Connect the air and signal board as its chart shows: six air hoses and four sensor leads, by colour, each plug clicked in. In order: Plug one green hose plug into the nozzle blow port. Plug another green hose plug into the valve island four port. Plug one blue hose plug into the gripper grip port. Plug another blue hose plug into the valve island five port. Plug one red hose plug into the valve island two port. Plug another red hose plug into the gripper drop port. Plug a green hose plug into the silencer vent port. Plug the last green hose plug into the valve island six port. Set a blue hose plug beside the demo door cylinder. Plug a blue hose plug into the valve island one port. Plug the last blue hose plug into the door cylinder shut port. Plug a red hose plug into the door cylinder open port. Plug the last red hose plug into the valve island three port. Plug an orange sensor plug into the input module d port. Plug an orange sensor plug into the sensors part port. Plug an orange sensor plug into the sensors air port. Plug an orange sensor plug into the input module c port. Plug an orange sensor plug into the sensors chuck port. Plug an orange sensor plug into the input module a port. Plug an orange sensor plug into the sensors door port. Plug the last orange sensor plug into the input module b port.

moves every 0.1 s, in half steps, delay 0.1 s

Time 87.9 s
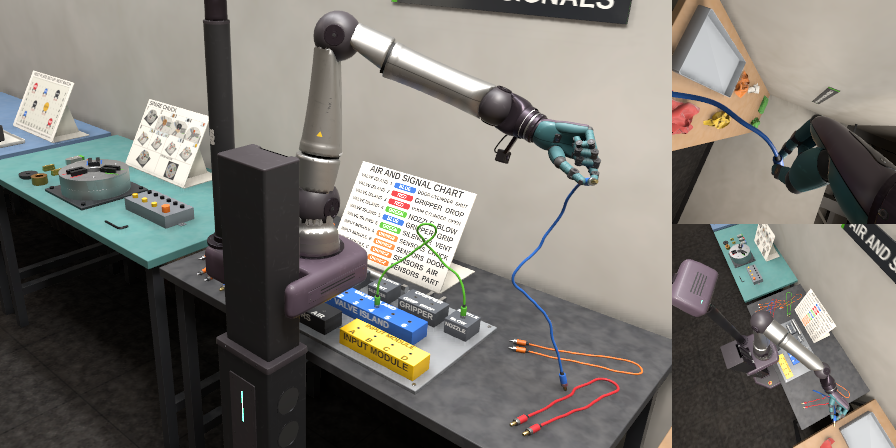C524 R616601534514538408599500515002t516535624i516557625m507545563r490543556l478542551e501548595

hold
hold
hold
hold
hold
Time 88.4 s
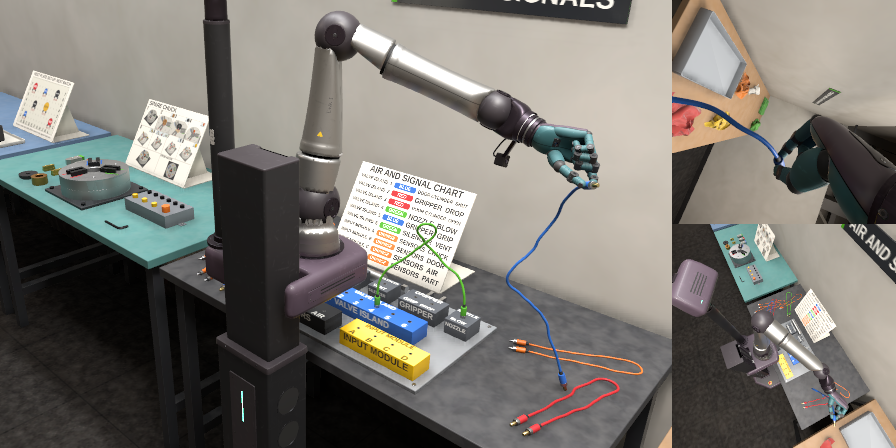C524 R616602534514538409599500515001t513535624i516558625m507545563r490543556l478542551e501548596

R498520498t506532485
R500540498500504500500e527510534
R502564498504514501500e553520557
R504574501506526501500e571530566
R504570499510538500500
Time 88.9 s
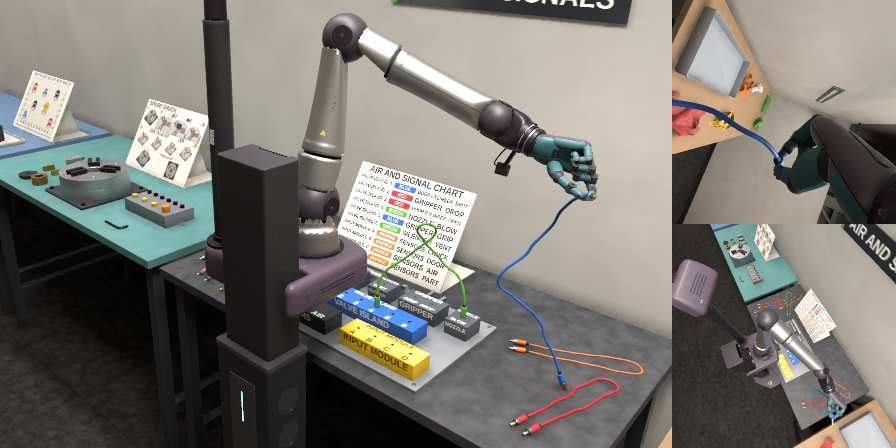C524 R616609534510539408599500511001t513535624i516558625m507545563r490543556l478542551e505549600

R506560499512544500500
R506550497514546498500
R504546497514546498500
R500544502514546498500
R497544509514546498500
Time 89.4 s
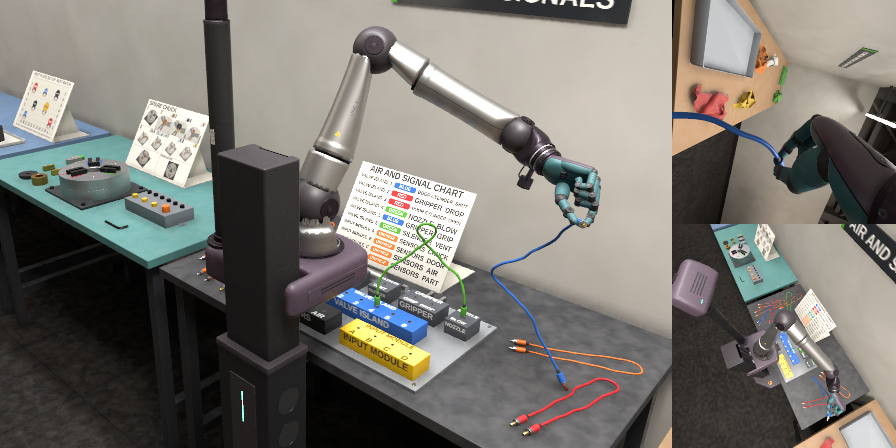C524 R616622534482547413598499479001t513535624i516558625m507545563r490543556l478542551e521556609

R490542516514546496500
R486542524512546496500t507532485e550536521
R479540534511546494500e544536524
R474540540511546494500
R467540550511548492500
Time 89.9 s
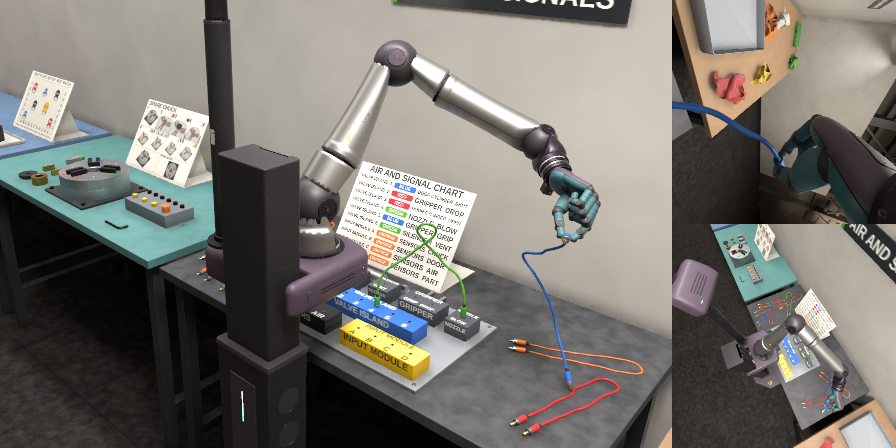C524 R613631539456555429585500448001t514535624i516558625m507545563r490543556l478542551e533564613

R462540556511548492500
R457540565511546492500e519516505
R456540567509546491500e516514502
R454540568509546491500e515508492
R453540566507548491500e517508491
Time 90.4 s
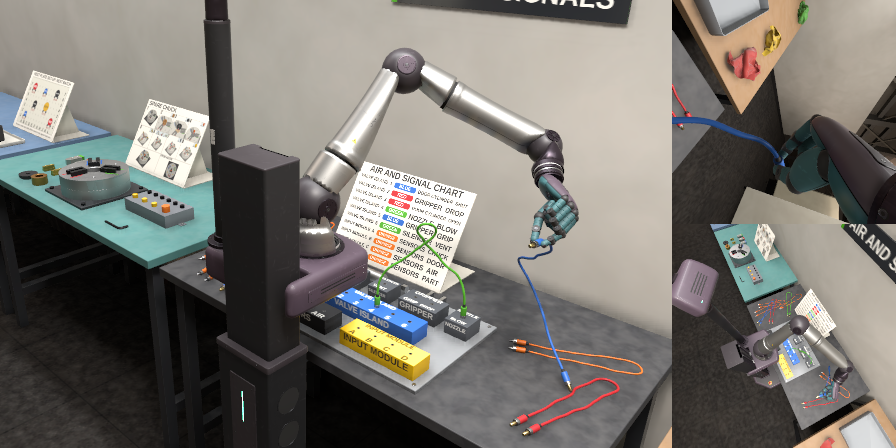C524 R604640553440563451563500422001t514535624i516558625m507545563r490543556l478542551e537568616

R453538566507548491500e516504485
R453536566506548489500e515500478
R453530566506546489500e511498476
R453522566506546487500
R453516566504546487500
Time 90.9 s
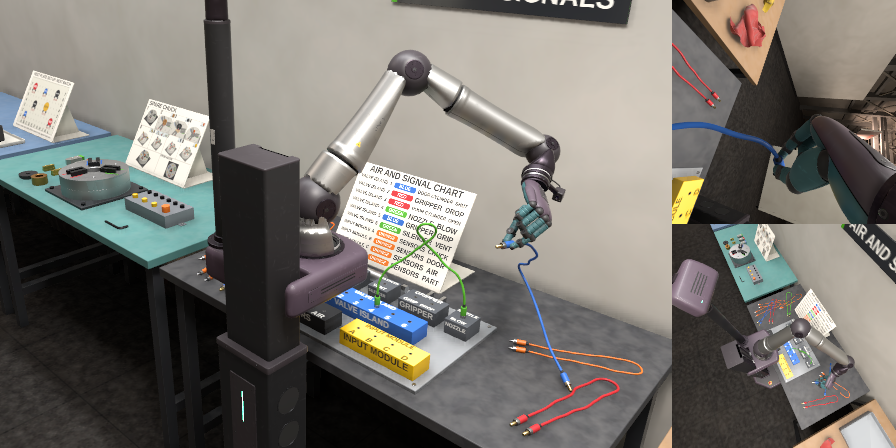C524 R595649568432570476533500406001t514535624i516558625m507545563r490543556l478542551e540569612

R451510566504548487500t508532485e498494488
R451504566502548488500e494490489
R451500566502548488500e490486489
R449498566500546488500e486480478
R450498568500546486500e486472450
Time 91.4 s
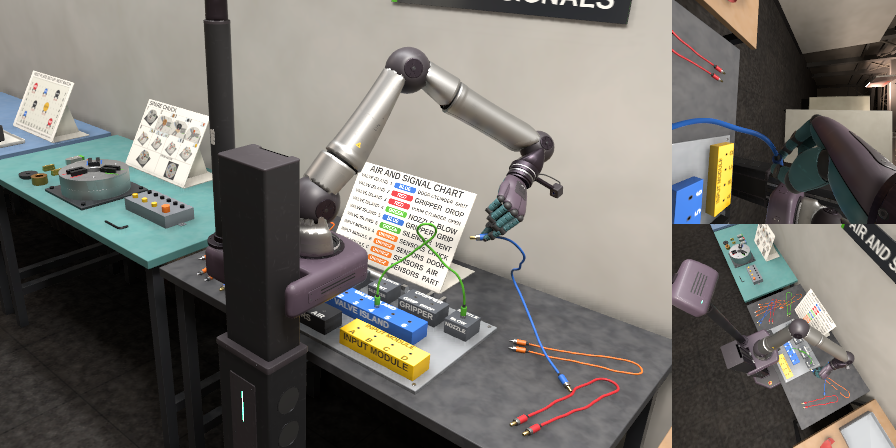C524 R585651584436576500499500400002t518534624i516557625m507545563r490543556l478542551e539567611

R446498571499544480500t502533485e484464423
R442494574496540474500e478460410
R439492580493534469500e467460418
R436492587490528463500e462464435
R435494591488520459500e452468461
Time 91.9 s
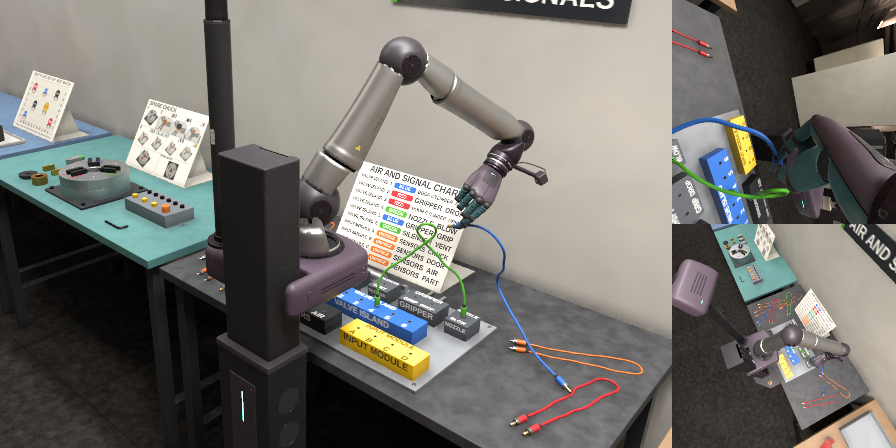C524 R574651601452586515471500404002t518535624i516557625m507545563r490543556l478542551e534560597

R433494593485514458500e447472486
R433496593485508456500t501532485e444474506
R433496591485506456500
R438496582485504456500
R446498571483504456500
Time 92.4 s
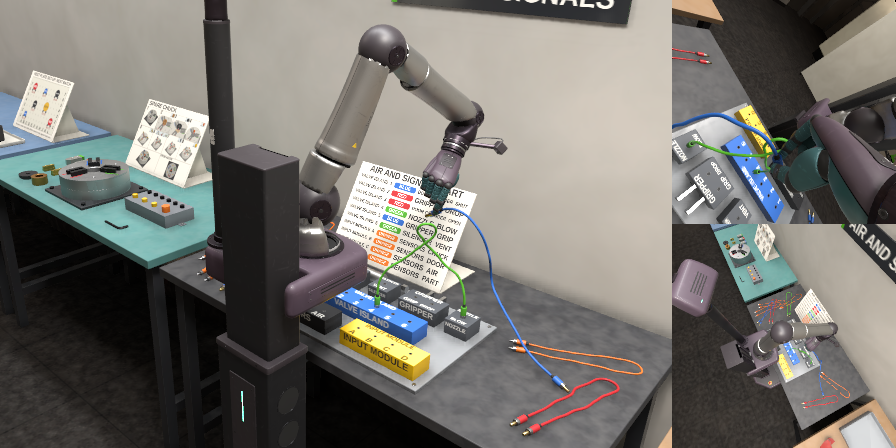C524 R562651620482598507463500407002t518535624i516557625m507545563r490543556l478542551e524554594

R456498555483504456500
R466500542483502456500
R476500526483502456500t500532485
R484500515481502454500
R489500506481504454500
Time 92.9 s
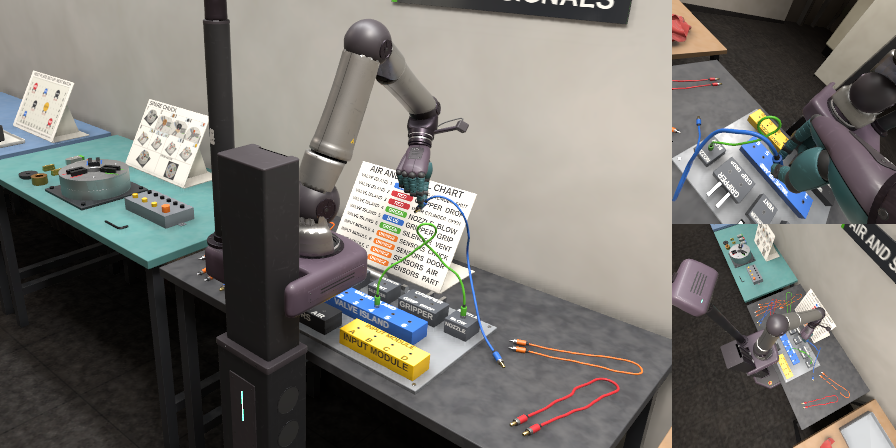C524 R555651630514599494461500408002t517535624i516557625m507545563r490543556l478542551e516552599

R492500503481504456500
R494500501483504456500
R494504501481502456500
R492516499481502454500
R492534501481502456500
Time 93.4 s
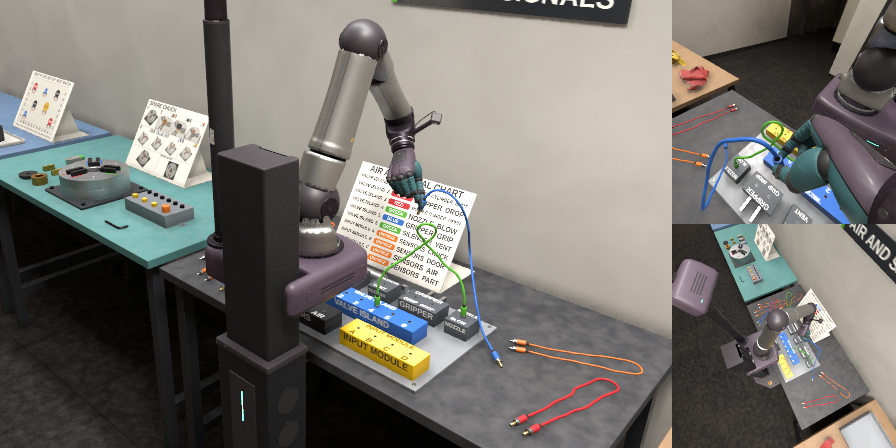C524 R555651631545587480458500409001t515535624i516557625m507545563r490543556l478542551e514552605

R494566501481502458500
R496598501482502460500
R498624498485502470500
R498636498491502479500
R497640496496500488500
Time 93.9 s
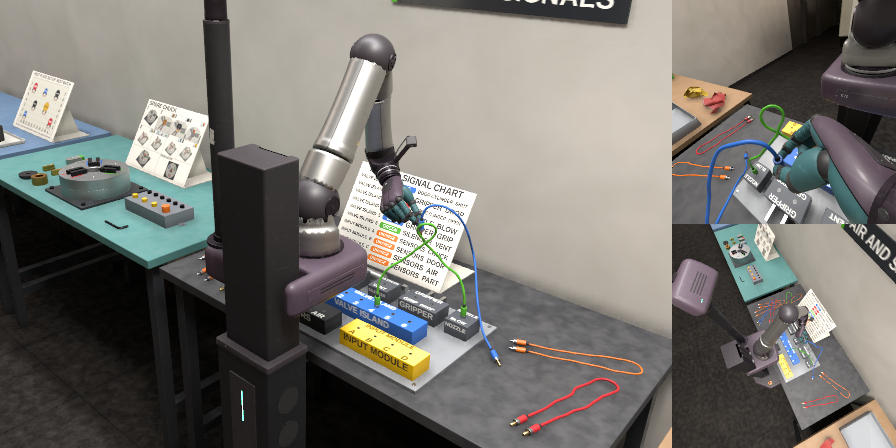C524 R555668631566568468457500410001t514535624i516558625m507545563r490543556l478542551e521562622

R497638496
R497630496
R499620496t506532485
R499604496
R499588496
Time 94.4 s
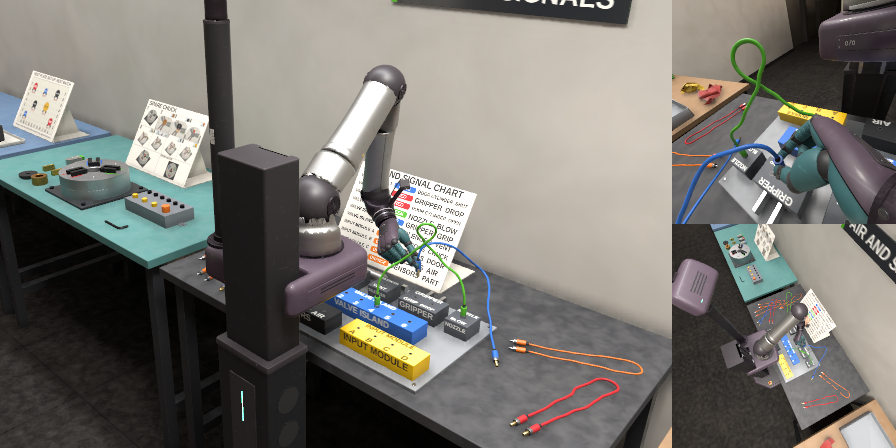C524 R555696631568565467457500410001t513535624i516558625m507545563r490543556l478542551e530582641

R500566498
R500546498
R500526498
hold
hold
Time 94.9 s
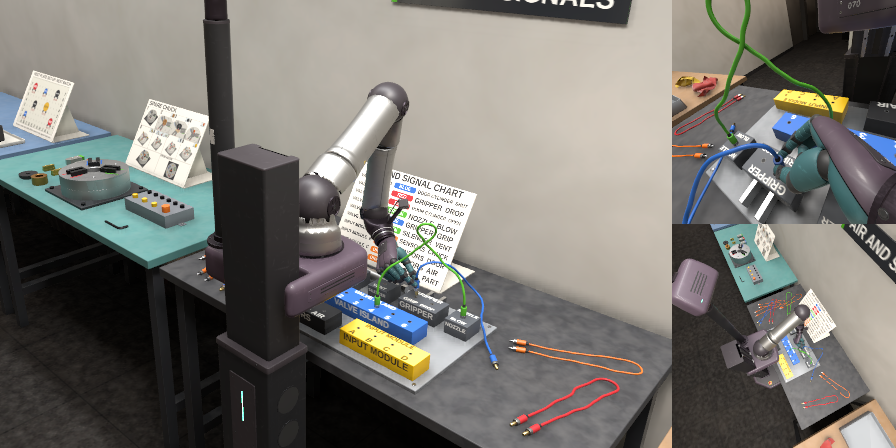C524 R555708631568565467457500410001t513535624i516558625m507545563r490543556l478542551e533593647

hold
hold
hold
R501498496
R503498495t508532485
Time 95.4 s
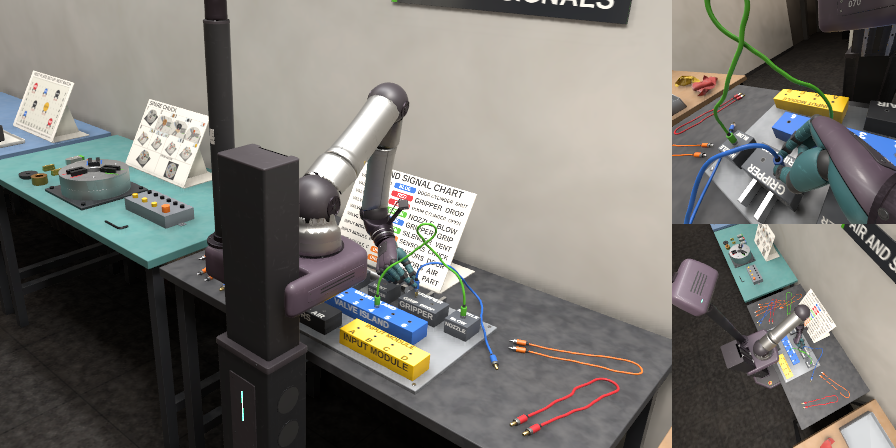C524 R555708631568566468457500410001t513535624i516558625m507545563r490543556l478542551e533594647

hold
hold
hold
hold
hold
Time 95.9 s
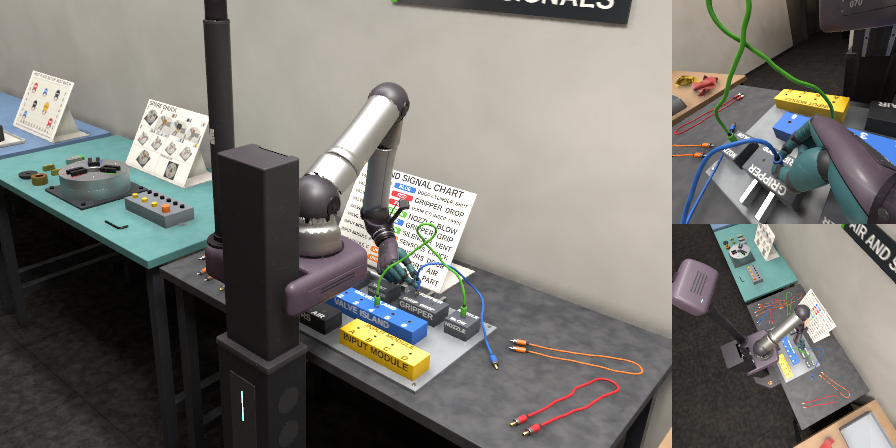C524 R555708631568566468457500410002t516535624i516557625m507545563r490543556l478542551e533593647

hold
hold
Rt503532485
hold
hold
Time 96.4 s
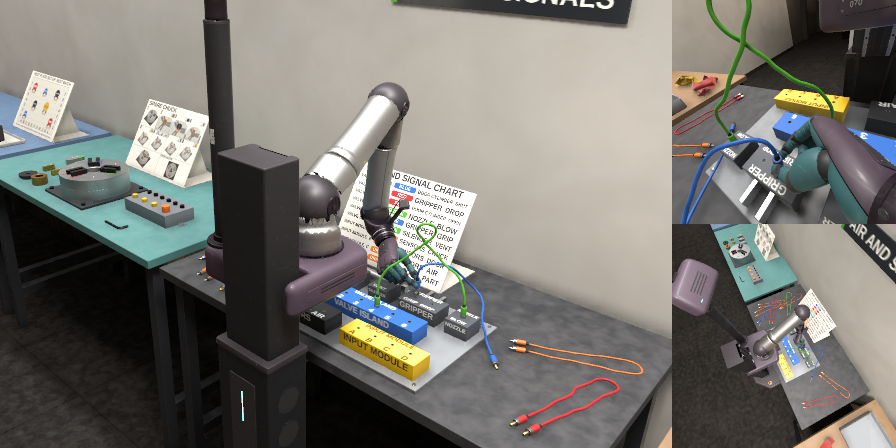C524 R555708631568566468457500410002t516535624i516557625m507545563r490543556l478542551e533593647

hold
hold
hold
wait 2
R495500497
R491502495
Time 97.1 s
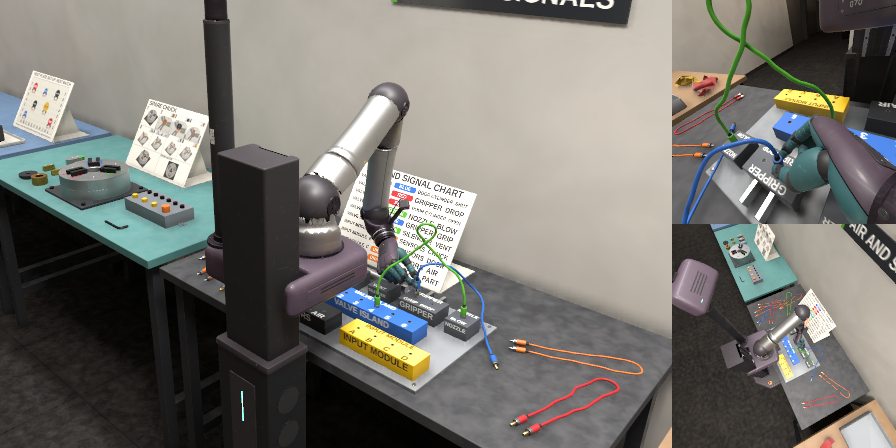C524 R555708631568566468457500410002t516535624i516557625m507545563r490543556l478542551e533593647

R489504496
R493506495
R497508496
R500510498
R500512498
